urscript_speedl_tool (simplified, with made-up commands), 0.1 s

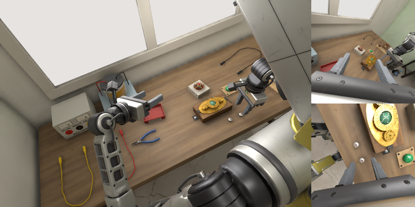R 252 677 491, -15 99 3, -28 -7 96, 43. L -98 498 445, 59 37 72, 81 -24 -53, 70. Base. Camera 737, -12 77 63, 99 16 0

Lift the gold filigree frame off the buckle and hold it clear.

right: speedl(in_tool([0.018, 0.099, -0.098, -0.35, 0.89, 0.89]), a=5)
right: rq_move(140)
left: speedl(in_tool([-0.062, 0.111, 0.211, 0.18, -0.32, 0.15]), a=5)
left: rq_move(93)
set_base([0.000, 0.000, 0.00])
